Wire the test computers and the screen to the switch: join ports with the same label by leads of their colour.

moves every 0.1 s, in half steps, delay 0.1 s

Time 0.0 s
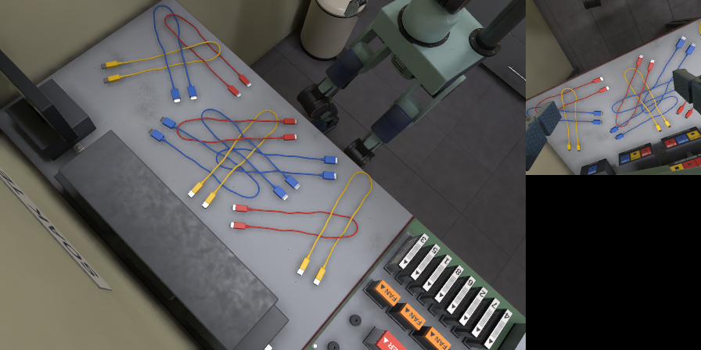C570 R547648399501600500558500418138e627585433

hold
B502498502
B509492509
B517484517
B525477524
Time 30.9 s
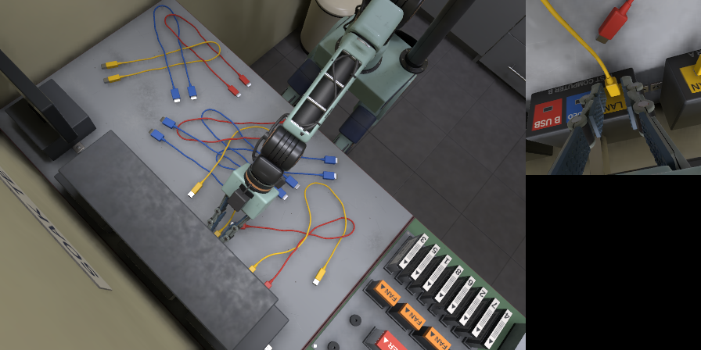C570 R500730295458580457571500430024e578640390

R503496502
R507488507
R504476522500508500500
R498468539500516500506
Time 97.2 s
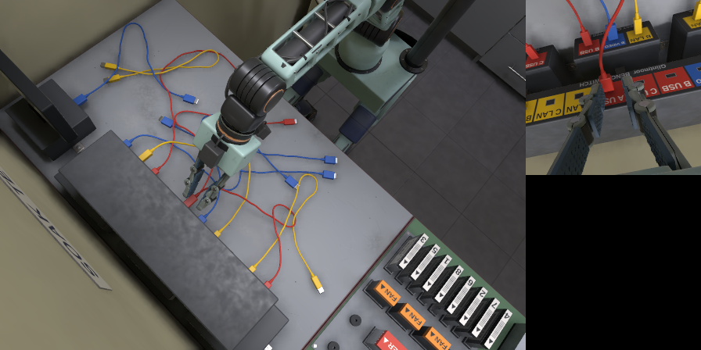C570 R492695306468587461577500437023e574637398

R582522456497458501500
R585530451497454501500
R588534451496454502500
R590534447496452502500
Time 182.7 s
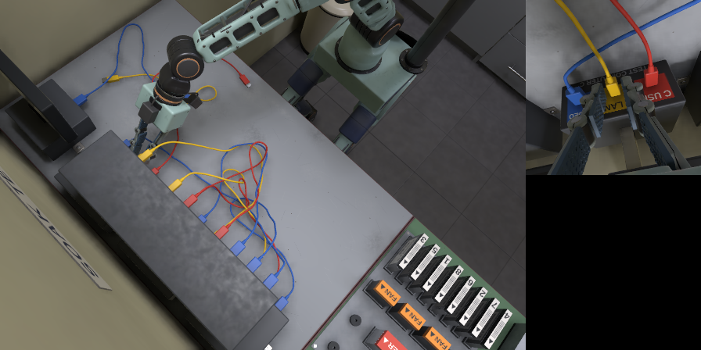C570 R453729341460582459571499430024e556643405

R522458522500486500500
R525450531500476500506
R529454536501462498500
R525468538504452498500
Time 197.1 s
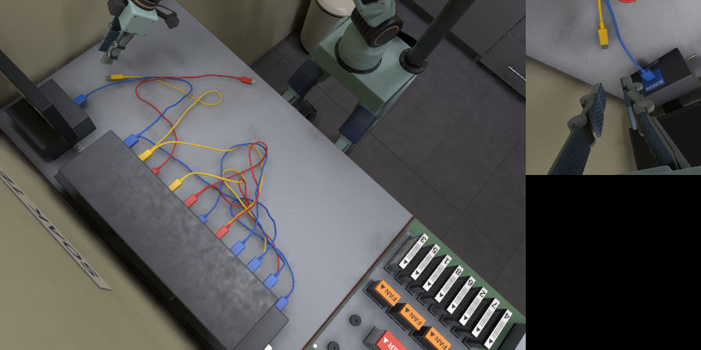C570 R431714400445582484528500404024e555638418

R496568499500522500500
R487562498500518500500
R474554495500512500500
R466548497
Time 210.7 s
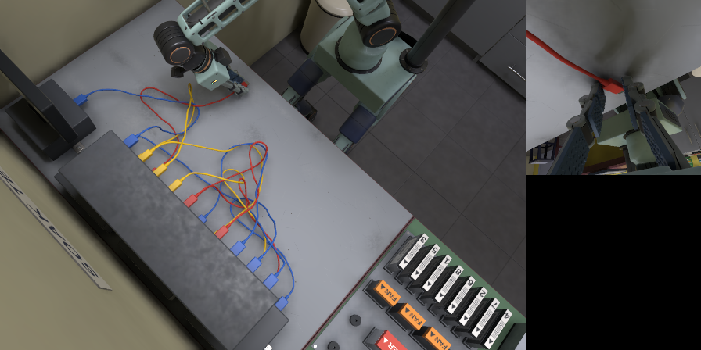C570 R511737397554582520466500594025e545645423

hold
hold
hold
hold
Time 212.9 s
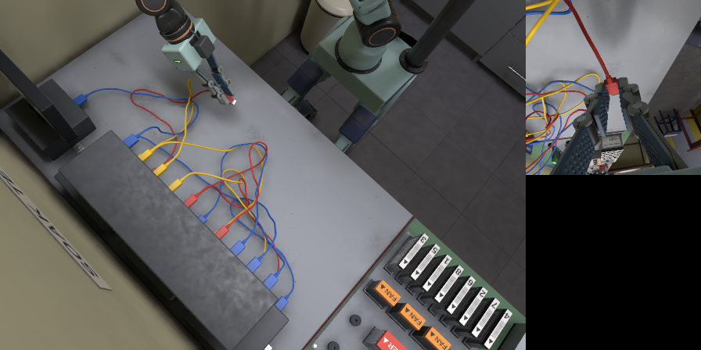C570 R501712374550582472550499587014e546643425

R504480447500556500500
R502480451500554500500
R501480448499554502500
R501480448497556501500
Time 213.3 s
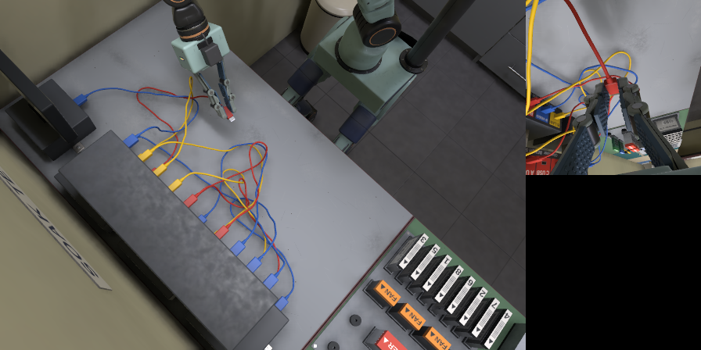C570 R502708363534582454581500559014e557636427

R503480449498558499500
R502480451500556500500
R503478449500556500500
R502480451500554500500
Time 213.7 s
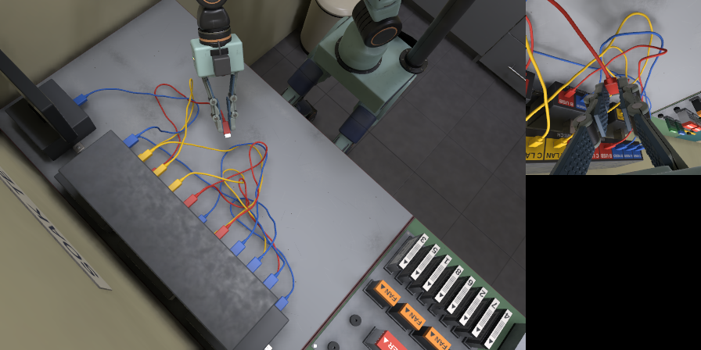C570 R502704351512582444598500520014e570629427

R502480451500554500500
R502480451500556500500
R503480452500556500500
R502482453500552500500
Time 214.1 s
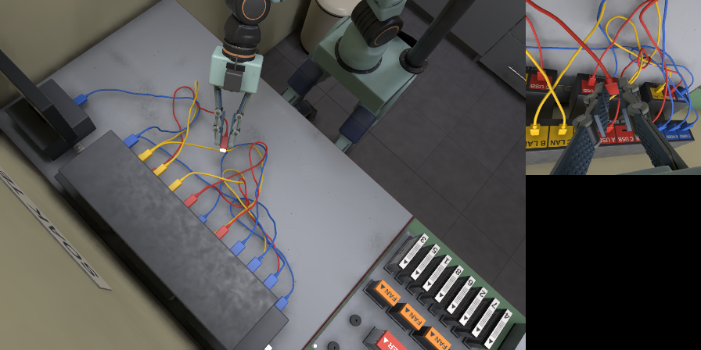C570 R502700340488582444598500478014e582626427

R502484458500550500500
R502486468498538499500
R502490479497524501500
R499496490
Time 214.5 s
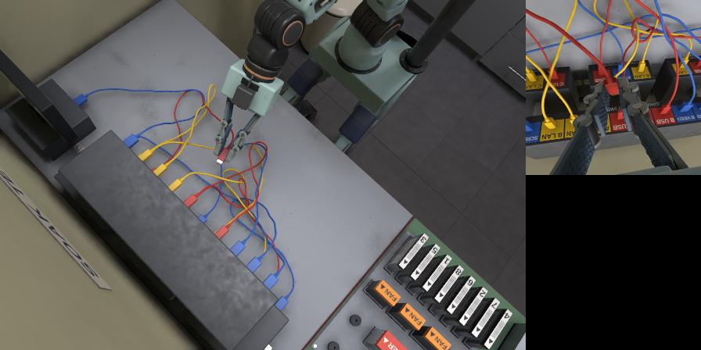C570 R503697332471582451586500449014e587625426

hold
hold
hold
hold
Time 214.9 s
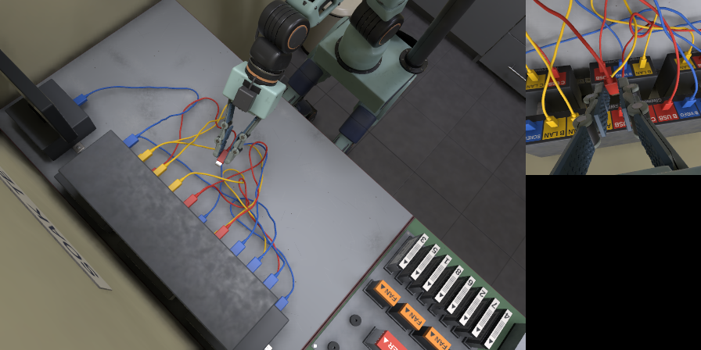C570 R502696332469582451584500446014e587625425

hold
hold
R500500493500504500500
R501500481499506502500
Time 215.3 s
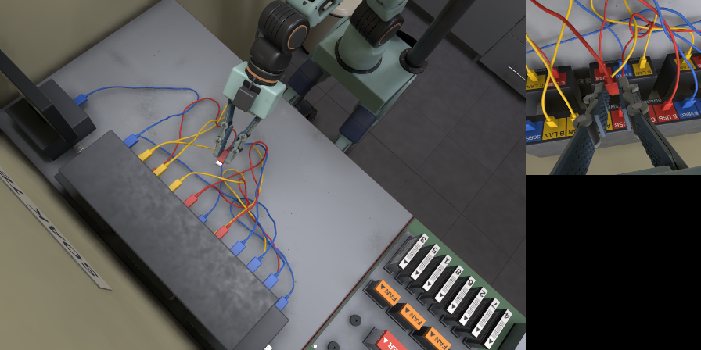C570 R502696331469582452584500446014e587625425

R502500465496510502500
R502500453496512502500
R503500442496514502500
R501502438495516504500
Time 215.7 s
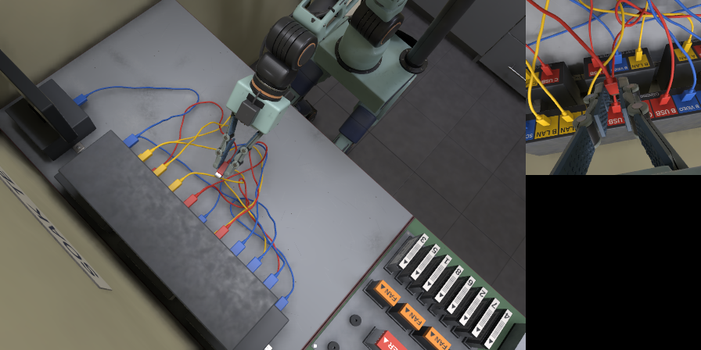C570 R503696323464580453580500440014e586626422

R499502440494516506500
R499502444495514504500
R493504452496510502500
R486508460496506502500
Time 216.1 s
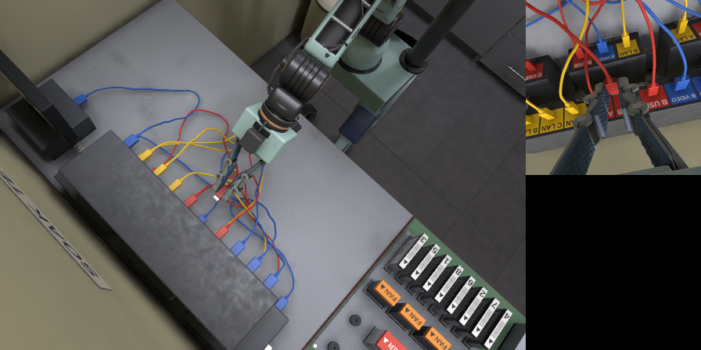C570 R503697310457578455573500431014e584628414

R485510468
R484508477
R487506484500500500500
R492504490
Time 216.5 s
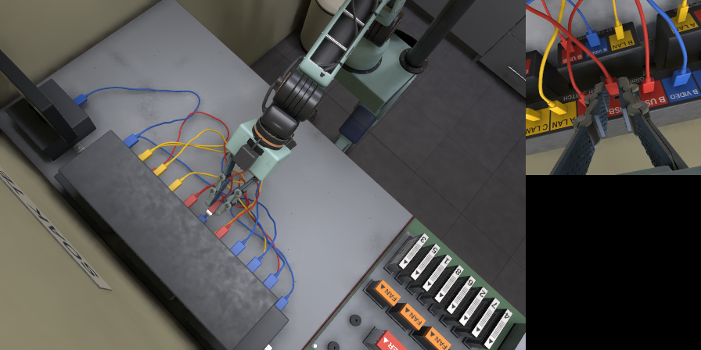C570 R499699304455577455571500430014e580631408

hold
hold
hold
R493500496
R489500491
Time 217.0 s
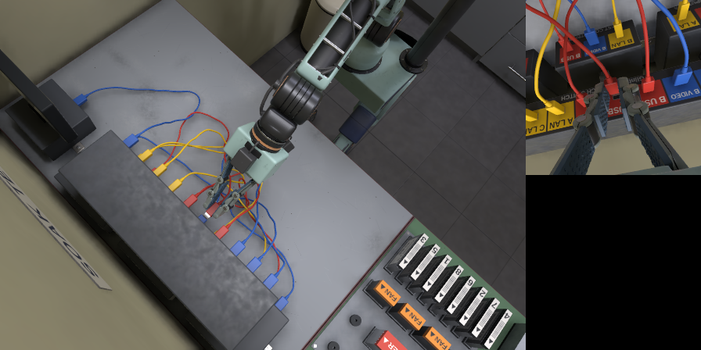C570 R499699303455577455571500430014e579631407

R489500488
R492500490
R491498492
R489500491
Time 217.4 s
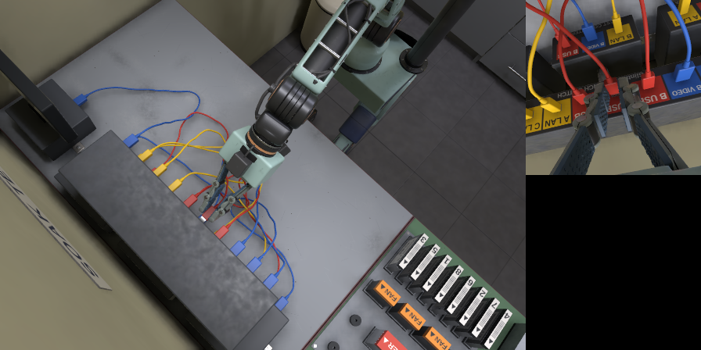C570 R496699301455577455571500430014e577633404

R487498487498500503500
R482500483495500504500
R478500478494500506500
R475500476493500507500
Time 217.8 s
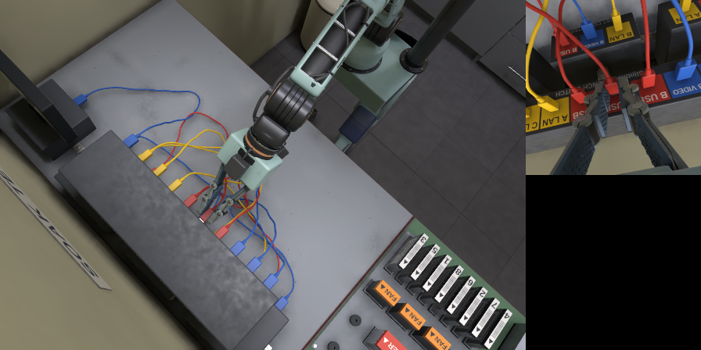C570 R495699300456577455571500430014e576634403

R475500476
R481498482494500506500
R486498486495500504500
R491498492496500502500
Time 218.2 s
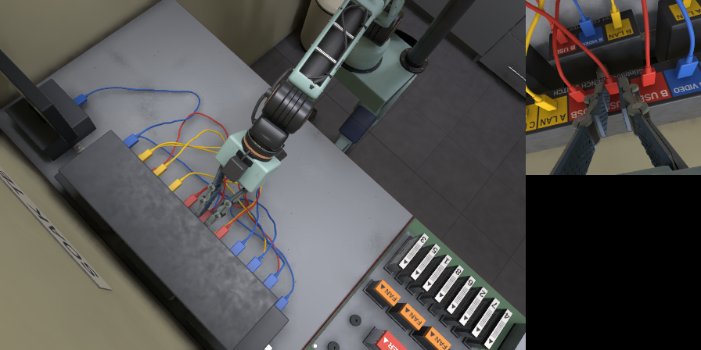C570 R495700299455577455571500430014e576635402

R495498497497500501500
R498498499
R498498499500500500500
hold
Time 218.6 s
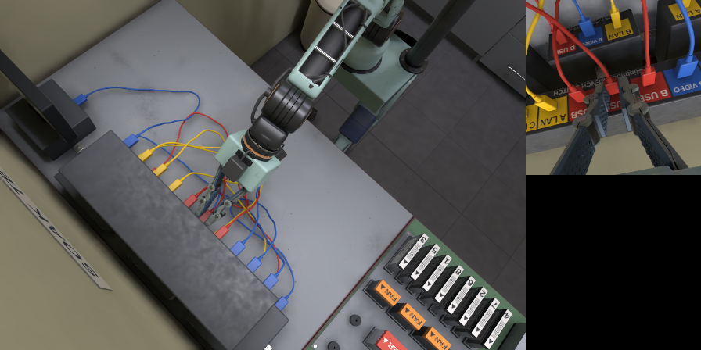C570 R495700299455577454571500430014e576634403

hold
R498498499499500502511
hold
hold
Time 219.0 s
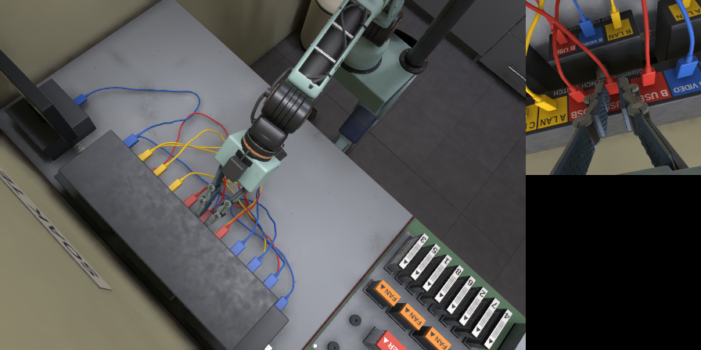C570 R495699299455577454571500430018e576634403

hold
R501500503
R504494505
R509486511
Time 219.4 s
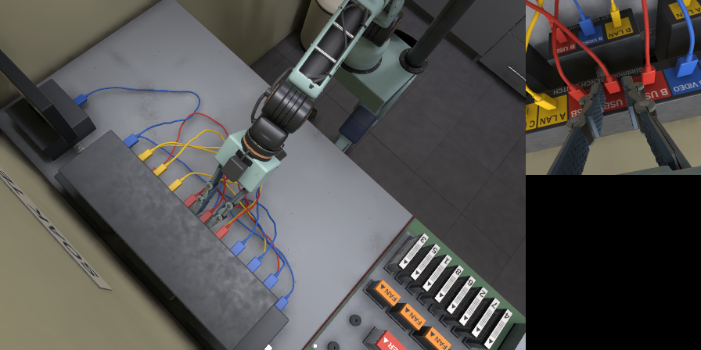C570 R495699299455577454571500430026e576634403

R520470521501500498500
R528456530
R531450547501504498500
R528456555501506498500
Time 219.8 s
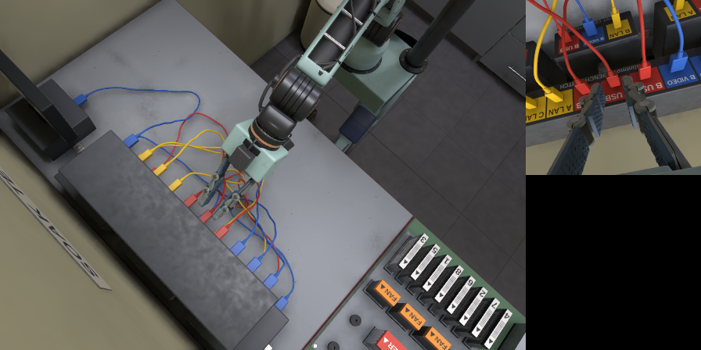C570 R498693303455577455571500430026e580631407

R518474538e528488523
Re520498499
Re514500486
R498500499
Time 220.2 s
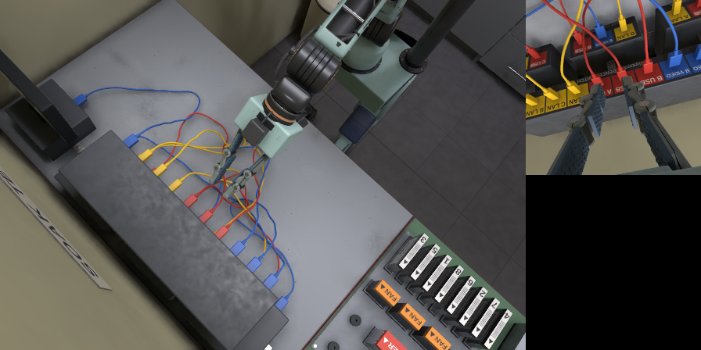C570 R502687311455578456569500428026e587628412

Re513502487
R500500500501500498540
R507494522501502498540e520494506
R511484563503508499540
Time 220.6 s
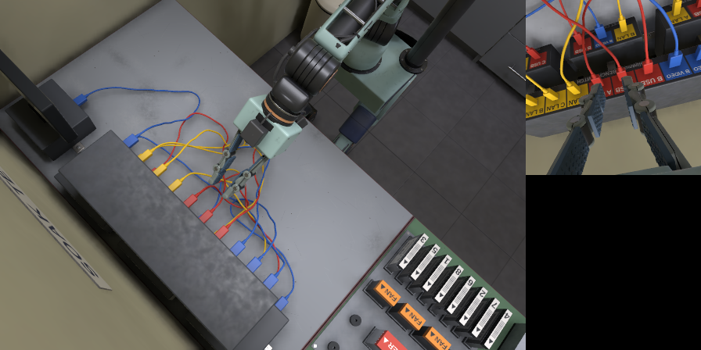C570 R503687311455578456569500428026e589628411

R519476587503510499540
R519478594502512497533
R517480593503512495500
R518480592505512496500
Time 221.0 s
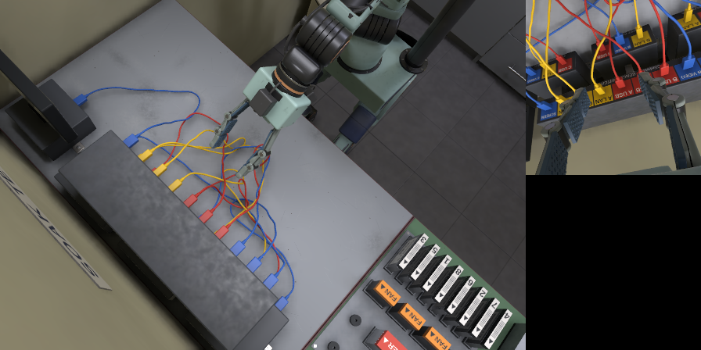C570 R506683327453579460564500423075e594624423

R519480590505512496500
R518480584503512495500
R512486568503510495500
R508490546504506498500
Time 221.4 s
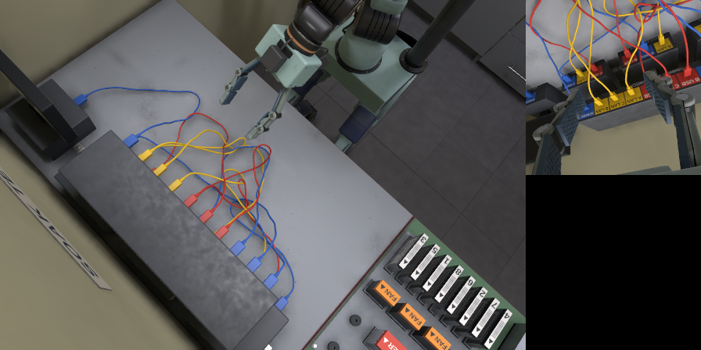C570 R510678347452581466557499418080e599623439

R505496525503504499500
hold
hold
hold
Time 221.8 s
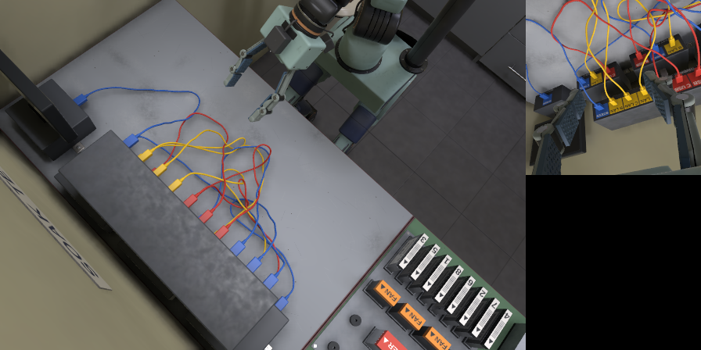C570 R511677353452582468555500416080e600623444

hold
hold
hold
hold
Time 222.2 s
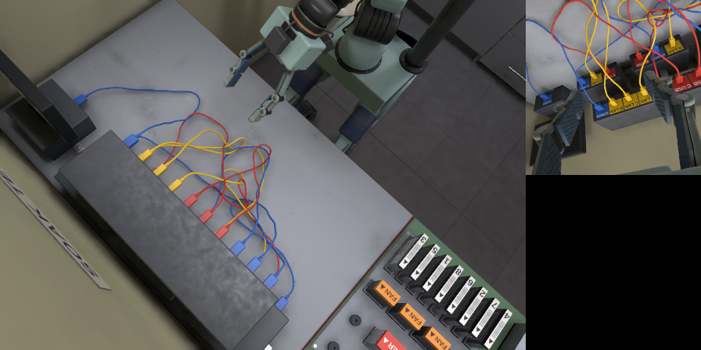C570 R511677353452582469555500416080e600623444

hold
hold
hold
hold
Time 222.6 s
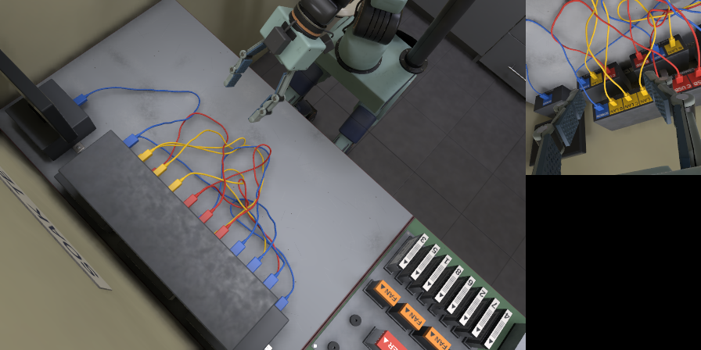C570 R511677353452582469555500416080e600623444

done
